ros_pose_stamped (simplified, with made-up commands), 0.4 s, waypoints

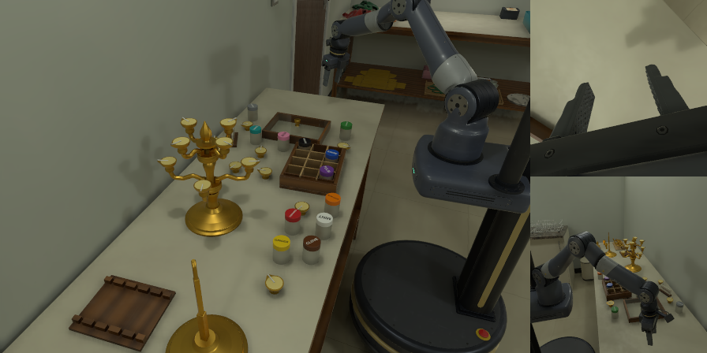R 525 -426 116, 11 -9 -99, -60 -80 1, 58. Base. Camera 321 1194 729, 24 -79 -57, -96 -30 0
pose: {position: {x: 0.5252, y: -0.4265, z: 0.1162}, orientation: {x: 0.945, y: -0.317, z: 0.069, w: 0.026}}
gripper: {position: 0.0583}
base: {forward: 0.0000, left: 0.0000, turn_left: 0.000}

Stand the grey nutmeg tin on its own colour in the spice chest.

pose: {position: {x: 0.6457, y: -0.3363, z: 0.1113}, orientation: {x: 0.958, y: -0.245, z: 0.147, w: 0.042}}
base: {forward: 0.0000, left: -0.0001, turn_left: 0.000}
